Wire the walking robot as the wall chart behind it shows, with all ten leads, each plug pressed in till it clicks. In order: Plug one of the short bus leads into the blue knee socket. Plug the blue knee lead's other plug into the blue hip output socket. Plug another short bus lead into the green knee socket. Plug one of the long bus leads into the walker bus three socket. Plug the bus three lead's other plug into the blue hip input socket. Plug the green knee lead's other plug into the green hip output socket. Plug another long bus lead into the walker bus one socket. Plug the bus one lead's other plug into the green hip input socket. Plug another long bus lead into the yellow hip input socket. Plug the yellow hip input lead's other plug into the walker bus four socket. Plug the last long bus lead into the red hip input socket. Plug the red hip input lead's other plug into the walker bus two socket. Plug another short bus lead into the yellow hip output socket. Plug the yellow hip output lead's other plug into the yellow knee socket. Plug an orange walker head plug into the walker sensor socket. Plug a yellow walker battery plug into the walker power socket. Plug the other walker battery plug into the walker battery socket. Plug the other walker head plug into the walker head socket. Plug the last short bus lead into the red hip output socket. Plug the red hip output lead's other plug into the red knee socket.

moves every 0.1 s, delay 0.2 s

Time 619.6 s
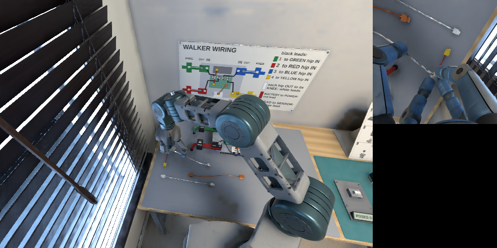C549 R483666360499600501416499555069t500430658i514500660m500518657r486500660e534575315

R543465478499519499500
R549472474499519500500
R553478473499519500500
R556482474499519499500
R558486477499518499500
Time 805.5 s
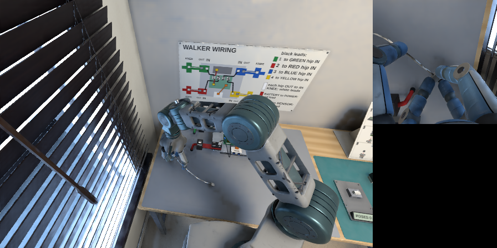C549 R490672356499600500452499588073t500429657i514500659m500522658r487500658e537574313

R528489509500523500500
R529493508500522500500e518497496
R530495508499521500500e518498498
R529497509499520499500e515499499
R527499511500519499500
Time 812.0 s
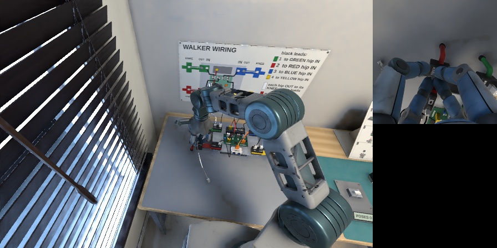C549 R514673374500600500552500585015t500475659i513500659m500510655r485500661e549575320

R503504497500478500500
R503501499500478500500
R503499499500480500500e504501496
R502502500500488500500
R501506500
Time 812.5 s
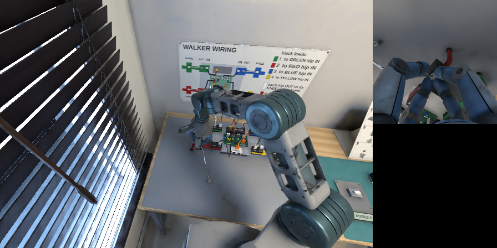C549 R516674373500600500519500598015t500475659i513500659m500510655r485500661e550575319

R500506503500499500500
R501503504
R501500506
R501500506
R501501506
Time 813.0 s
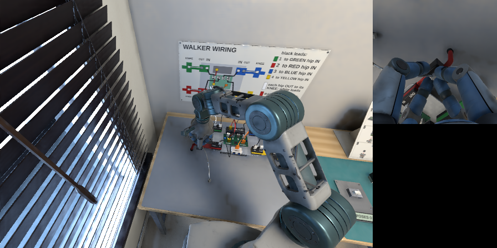C549 R516676374500600499514500599014t500476659i513500659m500509655r485500661e549577321

R501502506
R501502505
R501502504
hold
R501502503
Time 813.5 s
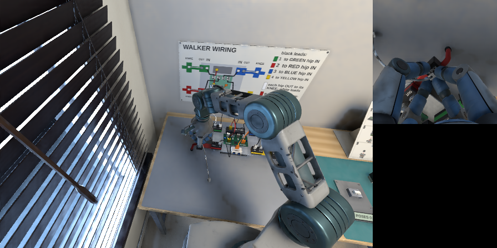C549 R516677376500600499514501599011t500476659i513500659m500507654r485500660e549577322

hold
hold
Rt500509498i496500498m500508504r507500497
hold
Rt500508499
Rt500505498i489500495m500497499r513500494
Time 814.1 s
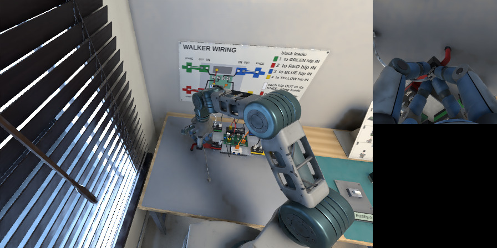C549 R516677376500600499514501599009t500482658i514500660m500510656r485500660e549578322

Rt500512493i475500486m500482490r526500485
Rt500520487i464500475m500471480r537500474
Rt500521486i461500471m500471478r541500470
hold
R500498499t500519489m500471478r540500470
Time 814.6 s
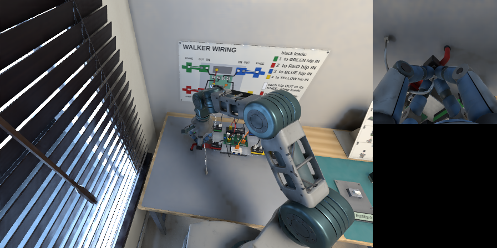C549 R517677376500600500515500599004t500486656i513500659m500509655r487500660e549578322

R500494498
R500489498t500518489
R500487500t500520487m500473479
R500490501
hold
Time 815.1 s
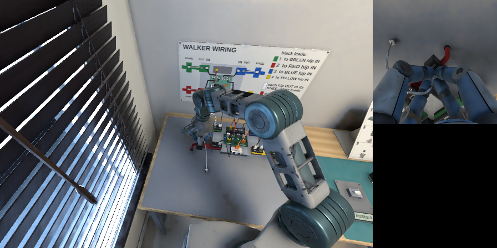C549 R517674376500600500515500599003t500486656i513500659m500508655r487500660e550576321

hold
hold
hold
hold
hold
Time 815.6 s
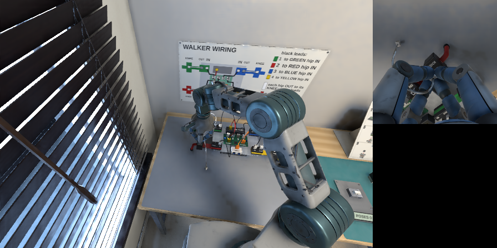C549 R517672376500600500515500599003t500486656i513500659m500508655r487500660e550575321

hold
Rt500519489i487500491r515500491
Ri506500500r494500500
hold
Ri506500500r494500500
Ri506500500r494500500
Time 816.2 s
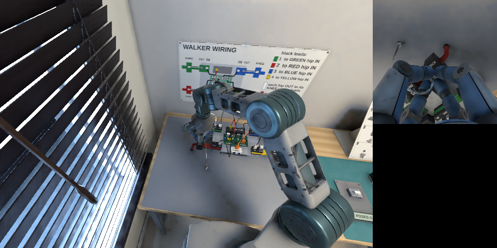C549 R517672376500600500515500599002t500486656i516500659m500507654r484500660e550575321

Ri507500501r494500500
Ri508500501r494500500
hold
hold
hold
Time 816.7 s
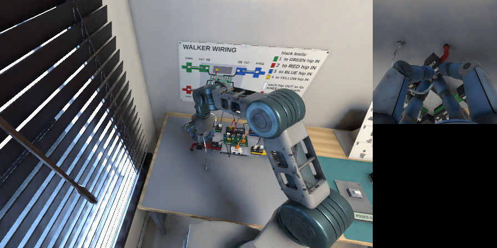C549 R517672376500600500515500599002t500486656i526500660m500507654r475500660e550575321

R510497503500496500500r490500501
R521495505500493500500
R531495504500494500500r490500501
R535496500500497500500r489500501
R530498496500503500500r489500501
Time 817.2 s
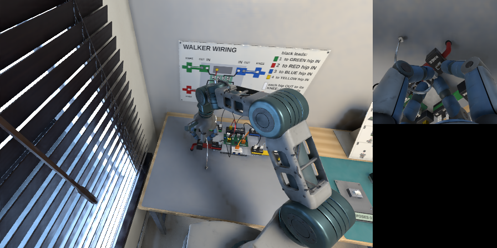C549 R522671377500600500508500600002t500486656i527500660m500507654r467500660e554574320

R522500494500508500500
R511501496500507500500
hold
hold
hold
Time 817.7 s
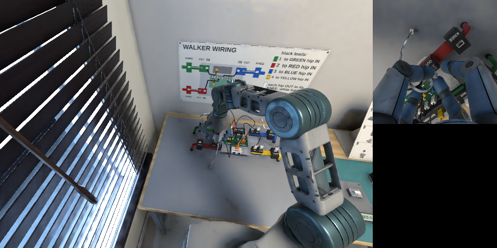C549 R534671376500600500515500599002t500486656i527500660m500507654r456500661e560572317

hold
hold
hold
hold
hold
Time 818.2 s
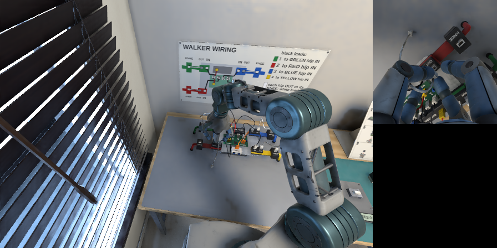C549 R534671376500600500515500599002t500486656i527500660m500507654r455500662e560572317

Rr494500498
hold
Rr494500498
Rr496500498
Rr498500498
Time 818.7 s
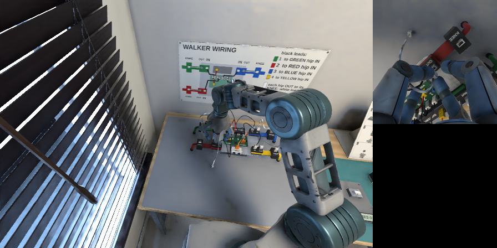C549 R534671376500600500515500599002t500486656i527500660m500507654r451500660e560572317

Rr500500498
hold
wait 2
R500503500499500498500
R500506500499500497500
R499507500
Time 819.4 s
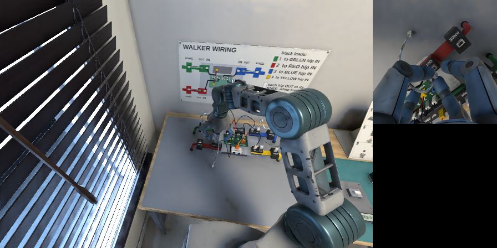C549 R534671376500600500515500599002t500486656i527500660m500507654r449500657e559572318

R500506500
R500505500
R500505500
R500505500
R500505500
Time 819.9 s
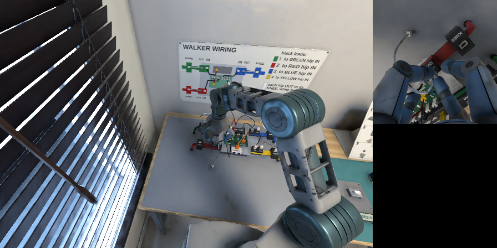C549 R534674376503600499515501599002t500486656i527500660m500507654r449500657e558574319

R500506500
R500506500
R500506500e500506501
R500506500
hold
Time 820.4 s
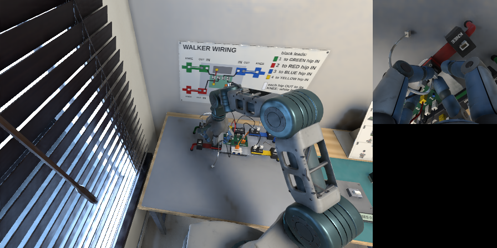C549 R534675376502600499515500599002t500486656i527500660m500507654r449500657e558575319

hold
hold
R501506500
R501507500
R501508500
